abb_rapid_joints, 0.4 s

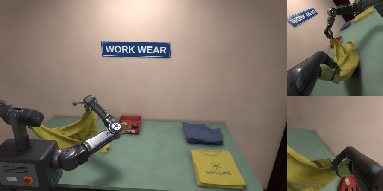R joints 95 42 -67 95 69 -70 31, 593 -143 264, 25 9 -96, 89 37 26, 0, tips 15 36 125, 21 50 126, 5 52 126, -13 48 122, -27 49 109. L joints 84 69 -46 122 108 -71 1, 385 184 270, 15 -20 -97, -54 81 -25, 0, tips 15 -38 125, 21 -53 126, 2 -49 126, -12 -48 122, -27 -49 110. Torso joints 332. Base. Camera -830 -663 994, 93 6 -37, 6 -100 0
T_ROB_R: MoveAbsJ [94.7,42.0,-67.3,94.5,69.0,-70.2,30.6], vmax, fine, tool0;
T_ROB_R: g_MoveTo 0.0;
T_ROB_R: Set_thumb [14.7,35.9,125.4];
T_ROB_R: Set_index [20.9,50.4,125.6];
T_ROB_R: Set_middle [5.4,51.6,126.1];
T_ROB_R: Set_ring [-12.8,47.8,122.0];
T_ROB_R: Set_little [-27.2,48.7,109.0];
T_ROB_L: MoveAbsJ [83.9,69.5,-46.3,122.4,108.3,-71.3,1.3], vmax, fine, tool0;
T_ROB_L: g_MoveTo 0.0;
T_ROB_L: Set_thumb [14.6,-37.6,125.0];
T_ROB_L: Set_index [21.5,-53.1,126.4];
T_ROB_L: Set_middle [1.6,-49.5,125.6];
T_ROB_L: Set_ring [-12.5,-47.9,121.9];
T_ROB_L: Set_little [-27.5,-48.7,109.7];
Set_torso [332.1];
Set_base [0.0,0.0,0.0];

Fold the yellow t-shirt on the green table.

T_ROB_R: MoveAbsJ [98.2,47.0,-65.0,96.9,71.9,-71.8,30.2], vmax, fine, tool0;
T_ROB_R: Set_thumb [18.6,71.8,108.7];
T_ROB_R: Set_index [19.4,30.8,116.4];
T_ROB_R: Set_middle [5.1,41.0,120.3];
T_ROB_R: Set_ring [-12.7,47.9,121.7];
T_ROB_L: MoveAbsJ [87.8,67.7,-44.4,118.7,108.0,-73.0,4.9], vmax, fine, tool0;
T_ROB_L: Set_thumb [19.5,-71.5,108.6];
T_ROB_L: Set_index [19.6,-32.9,117.1];
T_ROB_L: Set_middle [4.5,-39.9,120.2];
T_ROB_L: Set_ring [-12.2,-47.4,121.1];
T_ROB_L: Set_little [-27.5,-49.5,109.6];
Set_torso [333.0];
Set_base [0.0,0.2,0.0];
